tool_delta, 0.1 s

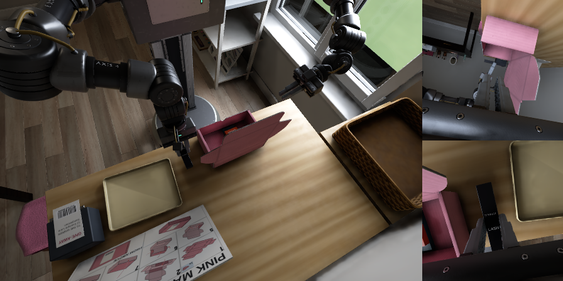R -73 615 259, 10 97 -22, -91 0 -42, 23. L 296 555 467, -84 38 -39, 42 1 -91, 10. Base. Camera 720, 4 90 44, 100 -4 0

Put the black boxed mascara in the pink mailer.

R498442495500500499497 L500500500500500500501 B500500500
